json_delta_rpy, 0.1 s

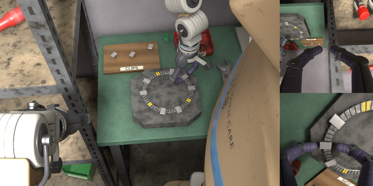R 192 -361 43, 2 2 -100, 58 81 3, 31, tips 0 -24 130, 0 23 131. L 420 -32 290, 15 -54 -83, 97 26 0, 14, tips 0 15 146, 0 -15 147. Base. Camera 168 264 896, 15 -53 -83, -98 -19 -6

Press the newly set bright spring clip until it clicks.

{"right": {"position": {"x": 3.5, "y": 3.8, "z": 2.2}, "rotation": {"roll": -0.4, "pitch": 0.3, "yaw": -0.7}}}
